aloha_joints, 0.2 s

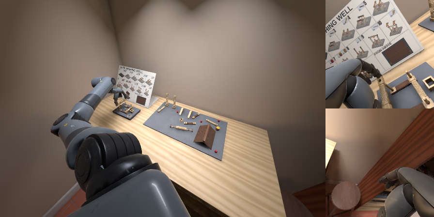R joints 38 75 -10 126 69 -93 48, 540 -275 1140, 0 0 -100, 100 0 0, 96, tips 17 -13 122, 29 106 123, 6 107 125, -18 107 121. L joints -42 60 55 70 79 -59 -19, 159 853 904, 0 0 -100, -79 -61 0, 53, tips 16 1 124, 28 -94 125, 6 -45 64, -13 -42 57. Torso joints 634. Base. Head 60 39. Camera 93 74 1400, 39 67 -63, 87 -50 0
[-0.728, 1.047, 0.953, 1.215, 1.384, -1.032, -0.339, 0.56, 0.016, 0.001, 0.124, 0.028, -0.094, 0.125, 0.006, -0.045, 0.064, -0.013, -0.042, 0.057, 0.669, 1.316, -0.183, 2.201, 1.210, -1.616, 0.836, 1.00, 0.017, -0.013, 0.122, 0.029, 0.106, 0.123, 0.006, 0.107, 0.125, -0.018, 0.107, 0.121, 0.634, 0.000, 0.000, 0.000, 1.046, 0.682]

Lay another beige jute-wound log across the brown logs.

[-0.725, 1.039, 0.952, 1.217, 1.383, -1.027, -0.332, 0.40, 0.019, -0.017, 0.125, 0.027, -0.077, 0.126, 0.006, -0.045, 0.064, -0.013, -0.042, 0.058, 0.669, 1.316, -0.182, 2.201, 1.211, -1.616, 0.836, 1.00, 0.017, -0.013, 0.122, 0.029, 0.106, 0.124, 0.006, 0.107, 0.125, -0.018, 0.107, 0.121, 0.634, 0.000, 0.000, 0.000, 1.045, 0.682]
